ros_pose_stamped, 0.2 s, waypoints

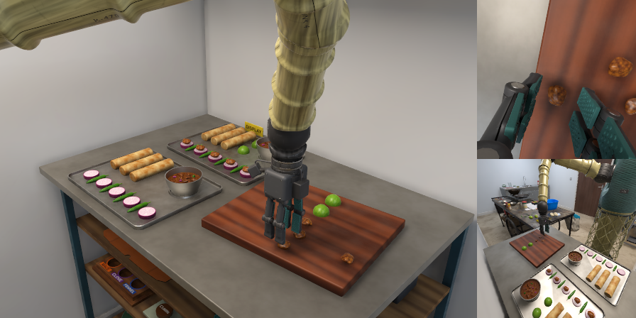R 637 -511 77, -1 0 -100, 98 -20 -1, 45. Base. Camera -115 -866 639, 77 48 -43, 53 -85 0
pose: {position: {x: 0.6371, y: -0.5111, z: 0.0770}, orientation: {x: -0.775, y: -0.632, z: 0.001, w: 0.003}}
gripper: {position: 0.0447}
base: {forward: 0.0000, left: 0.0000, turn_left: 0.000}

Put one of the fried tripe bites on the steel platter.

pose: {position: {x: 0.6367, y: -0.5131, z: 0.0744}, orientation: {x: -0.776, y: -0.631, z: 0.002, w: 0.000}}
base: {forward: 0.0001, left: 0.0000, turn_left: 0.000}
